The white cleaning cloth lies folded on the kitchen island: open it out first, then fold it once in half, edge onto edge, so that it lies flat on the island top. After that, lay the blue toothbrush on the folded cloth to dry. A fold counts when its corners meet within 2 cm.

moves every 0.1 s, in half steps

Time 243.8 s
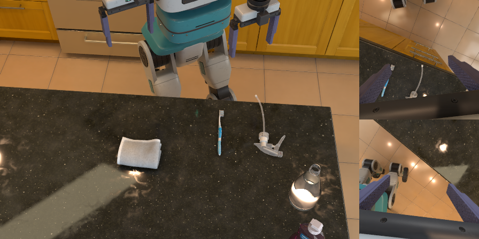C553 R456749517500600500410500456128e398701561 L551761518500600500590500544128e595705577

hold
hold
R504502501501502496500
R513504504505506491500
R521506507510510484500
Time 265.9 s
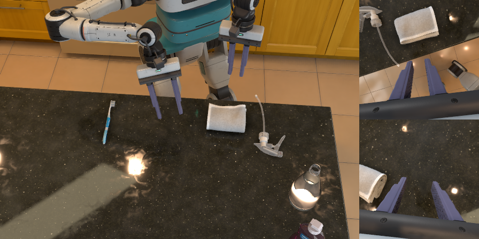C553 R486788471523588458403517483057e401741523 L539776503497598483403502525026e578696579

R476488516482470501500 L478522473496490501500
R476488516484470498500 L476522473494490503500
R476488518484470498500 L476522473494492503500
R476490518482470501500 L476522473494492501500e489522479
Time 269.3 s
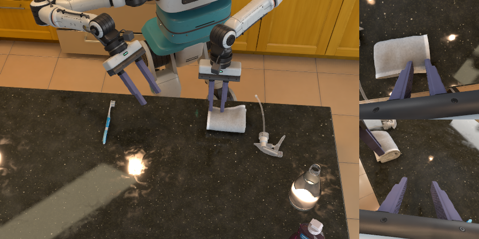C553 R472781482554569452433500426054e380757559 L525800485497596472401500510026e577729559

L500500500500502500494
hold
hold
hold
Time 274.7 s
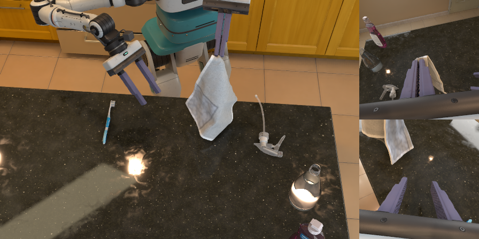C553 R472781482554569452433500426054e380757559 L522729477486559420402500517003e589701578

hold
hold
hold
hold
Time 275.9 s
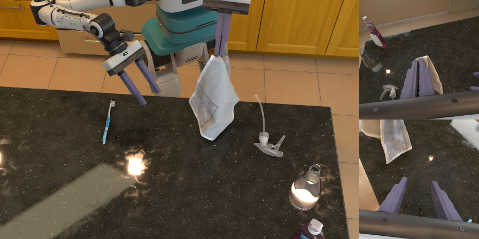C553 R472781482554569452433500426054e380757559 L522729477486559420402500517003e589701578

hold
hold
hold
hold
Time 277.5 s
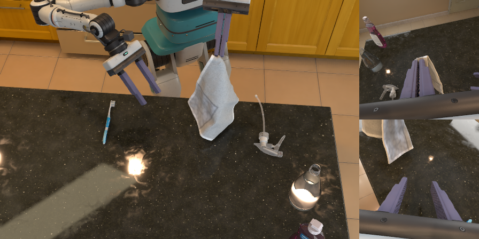C553 R472781482554569452433500426054e380757559 L522729477486559420402500517003e589701578

hold
hold
hold
hold
R515506508e503506491
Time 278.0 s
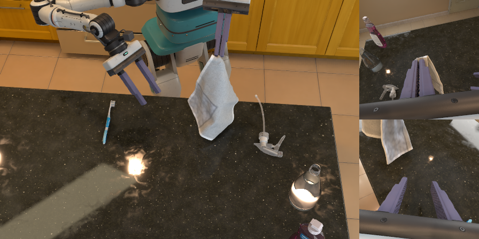C553 R472781482554569452433500426054e380757559 L522729477486559420402500517003e589701578

R533510517500498500500
R552516524
R568522532502496502500
R572522536
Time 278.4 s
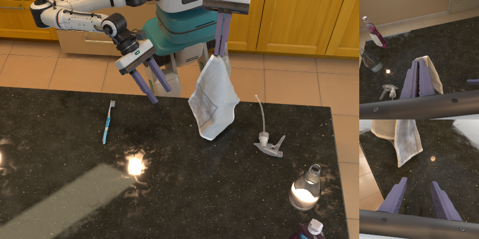C553 R481784486554569452434500425054e382755552 L522729477486559420402500517003e589701578

R568520534500496500500
R553514526
R537510515
R519504505
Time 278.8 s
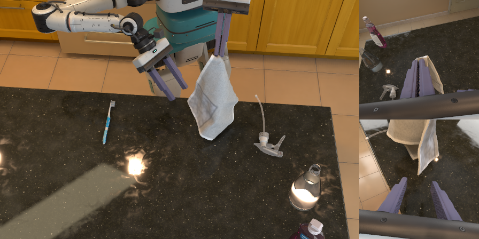C553 R495788492555570454435500424054e386751542 L522729477486559420402500517003e589701578

hold
hold
hold
hold
hold
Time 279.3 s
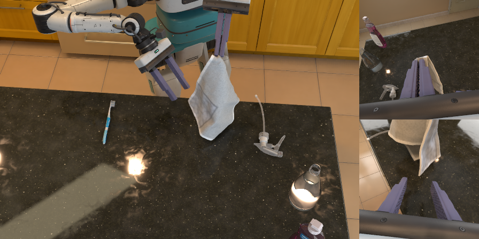C553 R496788492555570454436500423054e386750542 L522729477486559420402500517003e589701578

R511502490500504498500
R523504480495510495500
R533506475493512493500
R535504475493514493500
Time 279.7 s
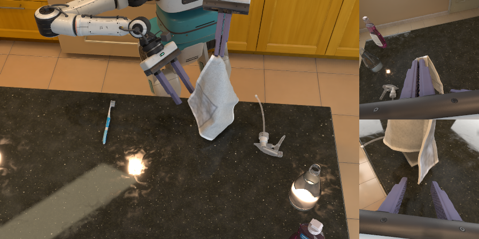C553 R501789488554566448430500428054e390749536 L522729477486559420402500517003e589701578

R533502475493514493500
R525502480495510495500
R513502490
R504500497
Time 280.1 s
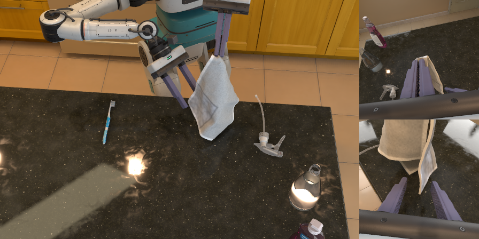C553 R505789484553563443426500433054e395747529 L522729477486559420402500517003e589701578

R500500500
R500500500500500500494
hold
hold
R500500500500500500494
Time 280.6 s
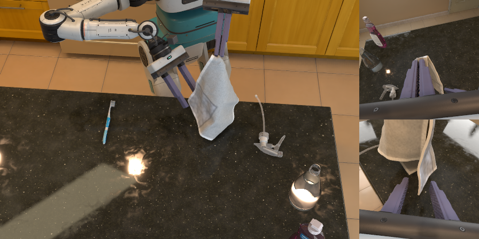C553 R505789484553563443426500433042e395747529 L522729477486559420402500517003e589701578

hold
R500500500500500500494
hold
R500500500500500500494
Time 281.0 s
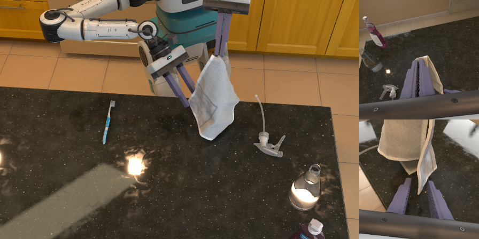C553 R505789484552563443426500433030e395747529 L522729477486559420402500517003e589701578

hold
R500500500500500500494
hold
R500500500500500500494
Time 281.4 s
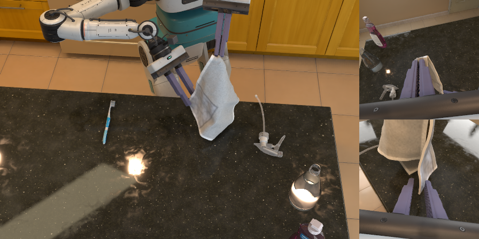C553 R505789484552563443426500433018e395747529 L522729477486559420402500517003e589701578

hold
R500500500500500500494
hold
R500500500500500500496
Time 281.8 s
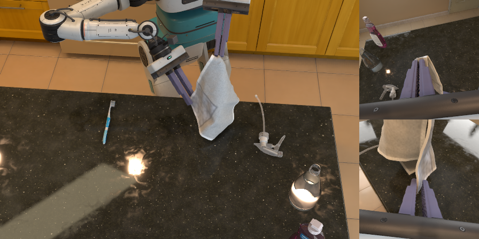C553 R505789484552563443426500433006e395747529 L522729477486559420402500517003e589701578

hold
R500500500500500500497
hold
hold
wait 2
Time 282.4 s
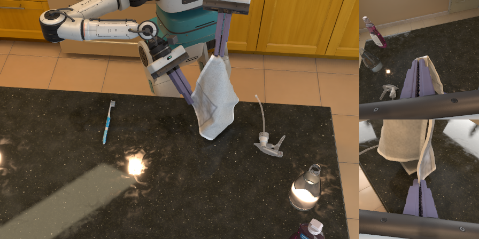C553 R505789484552563443426500433003e395747529 L522729477486559420402500517003e589701578

R488490490497500505504 L506502489499504494500
R474476478493500509500 L512506474496508488500
R460460464492498513500 L518512459495512483500
R448448453488498516500 L523514450494514477500
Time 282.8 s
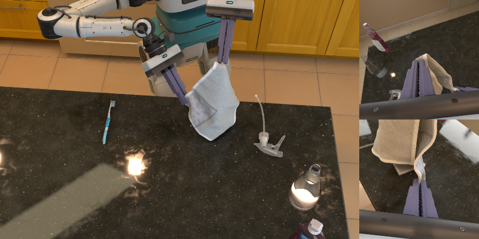C553 R499783478548564440427491432003e393747532 L525731470486558420404510524003e588703576

R445442444487498518500 L528518443492516473500
R446440437487498520500 L527518441492518471500
R451442433487498520500 L529520441492518473500
R457442430487498520500e507482493 L526522443492516475500
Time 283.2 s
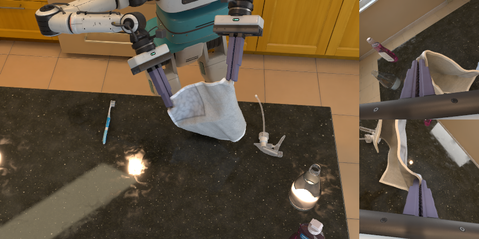C553 R487770465540565435431475432003e392746534 L531736457487557418412531535003e586709570

R465444427487498518500e514476486 L524522448492516475500
R472444423486498516500 L525522450494516477500
R478448422488498516500 L523524452494514477500
R482448420488498516500 L521526454493512479500
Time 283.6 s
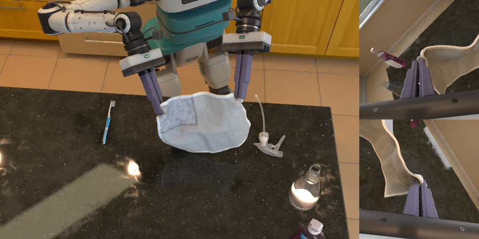C553 R481758448534564431437461433003e395741529 L536741446488555417423548543003e583716565

R484448420488498516500 L520526457493514479500
R486454421488498516500 L521526454495514481500
R491480425492500513500 L517540453500516490500
R492512432496500511500 L513556455504516501500
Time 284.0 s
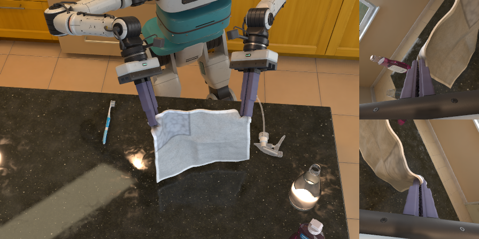C553 R478751431528563428442451435003e403736523 L540749436484555418434555550003e579724561

R496546458501500506500 L510572470512516512500
R499572492507500503500e496510501 L503580495521514515500
R496580529509500505500 L496580529526512510500
R494578554511500504500 L494578554531510503500
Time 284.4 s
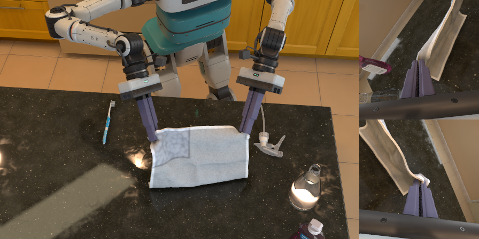C553 R477766432525568431444452433003e403738522 L540766438471565430435540564003e576735557

R492576566513500504500 L494576566532510499500
R492576566513500504500 L492576568532510499500
R492576566513500504500 L492576568532510499500
R492572568513498504500 L492572568534510499500
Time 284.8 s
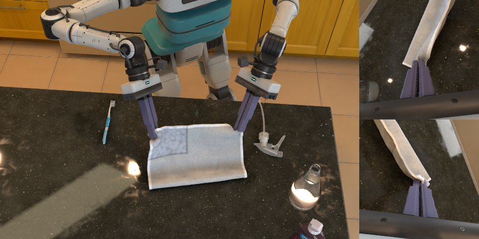C553 R476783446523574437445456429003e397743527 L539783452468580450441524577003e582738557

R492564570511498504500 L492564570534510499500
R491558572513500504500 L491554572534510499500
R491548572513500504500 L493546574536510499500
R491540574513500504500 L491540572536512499500
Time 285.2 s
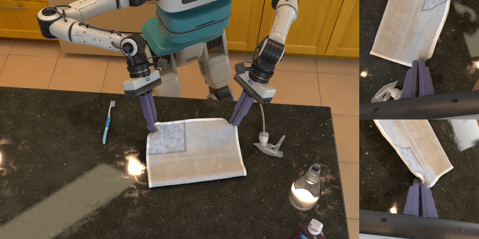C553 R474794460521579442447460426003e393747532 L537793466466590472446506584003e581741557

R491536574511500504500 L491536572536512499500
R493536572511500504500 L491536572534510499500
R492536570513498504500 L492536570534510499500
R492534568511498504500 L492534568534510499500
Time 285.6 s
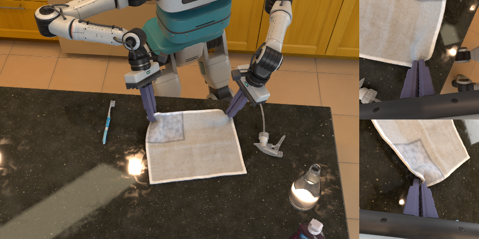C553 R473802478519584450448465422003e389749537 L535802483465594502454481587003e576744555

R492528556509500505500 L492526556528508500500
R496518539507500503500 L496518539518504499500
R499510520 L499510520510502498500
L501502506504502499500
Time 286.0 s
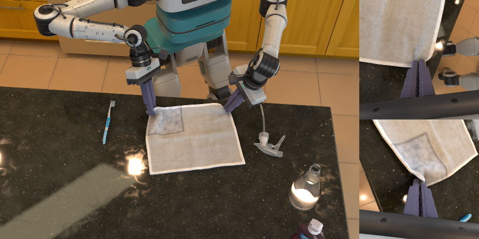C553 R472806485517586452449467421003e388750539 L535805491466593514456471585003e572746555

R500500500502500500500
hold
L500500500
hold
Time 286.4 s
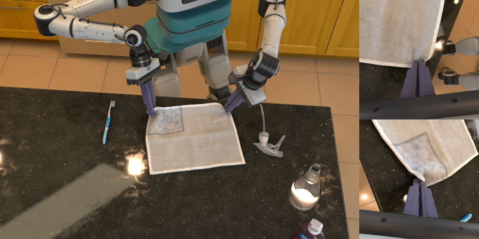C553 R472806485517587453449467421003e388750538 L534805491466593515457471585003e571746555

hold
hold
R500500500500500500524 L500500500500500500527
hold
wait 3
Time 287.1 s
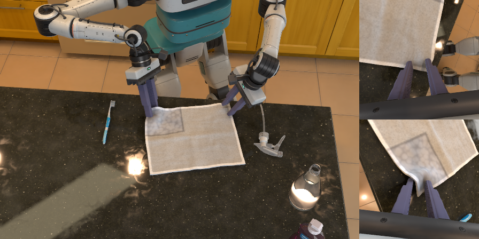C553 R472806485517587453449467421027e388750538 L535805491466593514457471585030e571746555

hold
R498498500 L500498500
R491486505 L507486503
R483472511500502498500 L515470504500498500500
R481458509503512495500 L519458503496488499500
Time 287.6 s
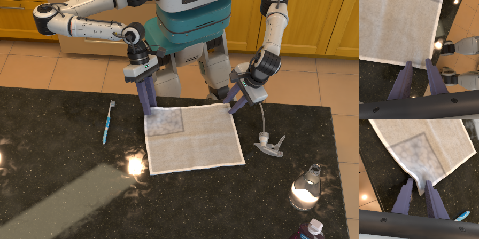C553 R470803486518586453448468421027e387750541 L536802491466593514456471585030e573745555

R484452502507520491500 L517452504491478497500
R489452496508526489500 L514450502490472498500
R489456494508530489500 L510454500491472497500
R493462491506528489500 L506460499491474497500
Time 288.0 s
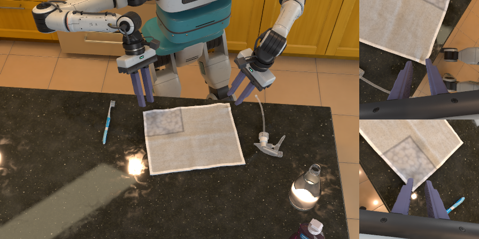C553 R467792486516588455432477431027e387749541 L539792491467595501440478577030e589738559

R495468491505522491500 L506468499491478497500
R497480496503512495500 L504482501496486499500
R500494498502504498500
hold
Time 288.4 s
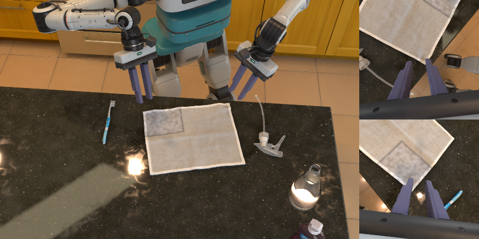C553 R466788485515588455424482438027e388748539 L540787491469595494431482570030e594735562

R500502500
hold
hold
R504504483502506500500 L500504484494494501500
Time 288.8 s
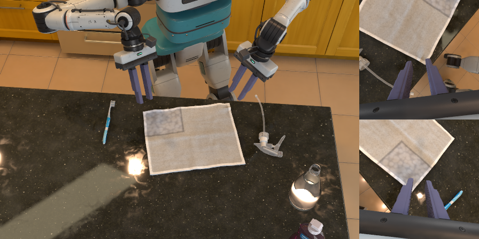C553 R466788485515588455423482438027e388748539 L540787491469595493431482570030e593735562

R507508465504510499500 L499506466486486502500
R511510450508514499500 L501510451482478503500
R514510443508516497500 L500510445478474503500
R514512443508518497500 L500510445476474504500
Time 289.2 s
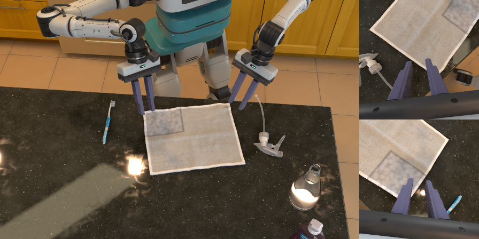C553 R469790474512590459417486446027e393746532 L540790480469592475421490560030e595737563

R514512443508518497500 L500508445476474504500
R514510443508518497500 L500508445478472503500
R514510443508518497500 L500510445478472503500
R514510443508516497500 L498510446476474502500
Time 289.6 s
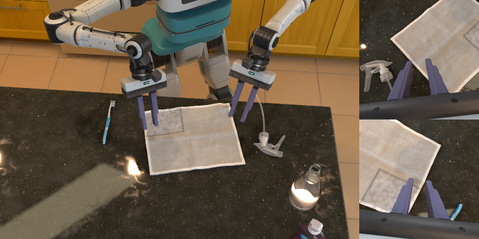C553 R472793461509593464410492458027e401744523 L540792468475585454410497543030e597738563

R514510443508516497500e540486468 L498510446476474502500
R512510444508518499500 L498510446476474504500
R512510444506518499500 L500510445476474504500
R514512443508518497500 L500510445476474504500
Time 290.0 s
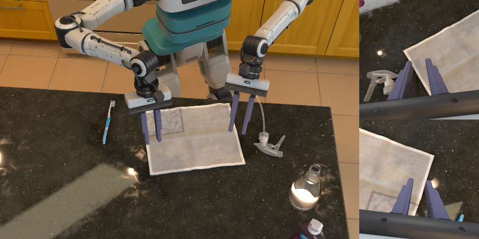C553 R474795449505595469405496469027e410742516 L539794456484575436403501525030e594739561

R513510441508518497500 L500510445478474503500
R513512441506516497500 L500510445478472503500
R514512445506516497500 L500508447476474504500
R511508452506514497500 L499506456480478501500
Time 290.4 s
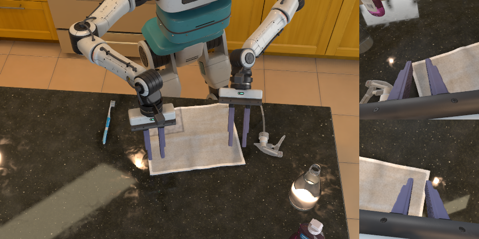C553 R477798436504597475402500482027e422742509 L539796445496563422400500506030e586742558

R509506464504512499500 L501504465486484502500
R505502481 L499502482492490501500
R501500494 L501500494
hold
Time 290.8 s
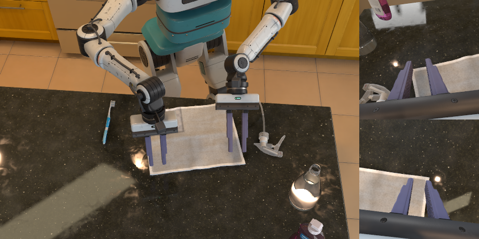C553 R478798432503597476401500486027e428742506 L538796441500559419400500500030e581744556

hold
R501512494 L501512496
R502524490 L503526491
R502534488 L502536490
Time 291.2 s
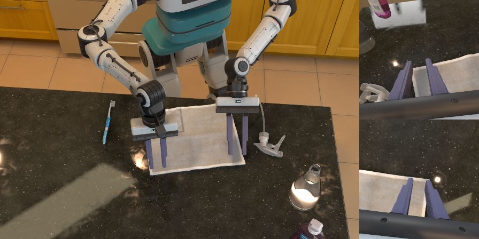C553 R478802431503597476401500486027e429743506 L539800440500559419400500500030e580746556

R500538490 L500538490
R501534494 L499534494
R500524498 L500524498
R500512500 L502512500
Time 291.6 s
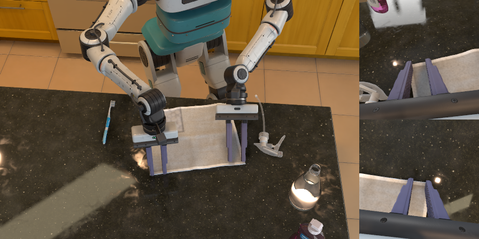C553 R478808430503597476401500486027e430746505 L539806439500559419400500500030e578751556

R500506502500500500494 L500504500500500500494
R504506501e502496500 L498504498
R508506501502500500500e506494499 L494504499
R512506502 L490504498
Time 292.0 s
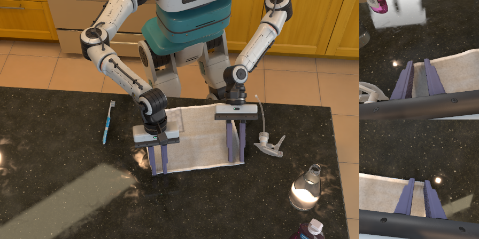C553 R479808430504597476401500486021e430745505 L538806439500559419400500500024e577751555

R510506502500500500494 L488504498500500500494
R509506503 L488504498
R506506501502500500495 L492504499502500500494
L494504499
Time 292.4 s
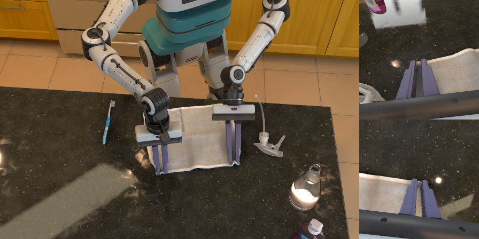C553 R481808430504597476401500486010e431745505 L536806438501558419400500500012e575751555

R502506500500500500497 L498504498500500502496
hold
R502506500500500500497 L500504500500500500497
R500506500502500500500
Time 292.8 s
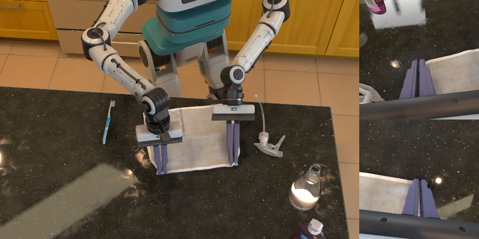C553 R481808430504597475401500486005e431745505 L536806438500558419400500500004e575751555

R500506500 L498504500502500500500
hold
hold
R500506500500500500504 L500504500502500500504
R500504502 L500502500500500500500
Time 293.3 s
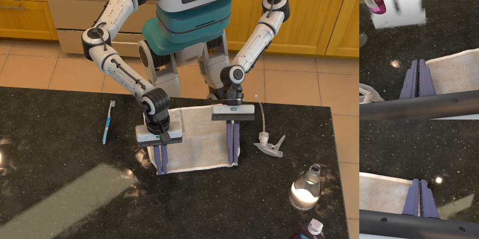C553 R481808430504597476401500486005e431745505 L536806438500559419400500500004e575751555

R497488509498500500500 L499488508498500500500
R495468517496500499500 L499468518496500501500e527470506
R490444530490500500500 L497446533492500501500e542456512
R489432546488500498500 L497436549488500500500e551454515
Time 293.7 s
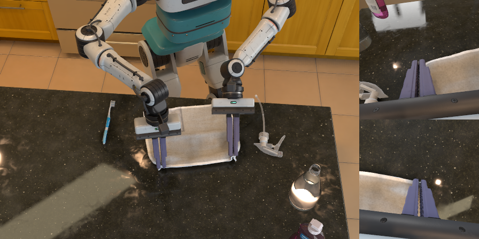C553 R480801434504596471401500486005e425743507 L536800442500555417400500500004e581746556

R485432561486500498500 L497434561486500500500e558452523
R483440571486500498500 L495438572486500500500
R480454580483500496500 L492452582484500498500
R481472586481500497500 L493470586482498499500
